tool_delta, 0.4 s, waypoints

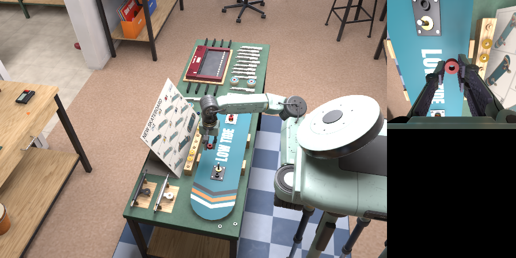R -5 1195 1034, -1 100 1, -97 -2 24, 23. Base. Camera 1346, -5 72 69, 100 7 0

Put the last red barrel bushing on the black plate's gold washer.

R553447497501501500490 B500500500
